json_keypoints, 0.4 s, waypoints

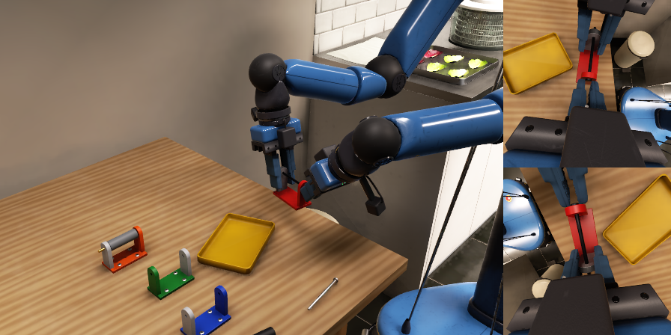R 611 -264 100, 3 26 -97, 99 -13 0, 24. L 623 -175 118, -9 -65 -76, -99 14 0, 9. Camera 1277 388 649, -58 -65 -49, -75 66 0
{"right": {"points": [607.5, -294.9, 216.2, 589.5, -261.2, 100.4, 632.9, -267.1, 100.2]}, "left": {"points": [633.7, -97.3, 208.9, 608.5, -172.6, 117.8, 636.9, -176.8, 117.9]}}

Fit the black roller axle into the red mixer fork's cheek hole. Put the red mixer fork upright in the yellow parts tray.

{"right": {"points": [607.5, -294.3, 216.5, 601.4, -262.1, 100.7, 621.2, -264.8, 100.6]}, "left": {"points": [633.2, -100.4, 209.3, 612.2, -176.5, 118.4, 632.0, -179.4, 118.5]}}
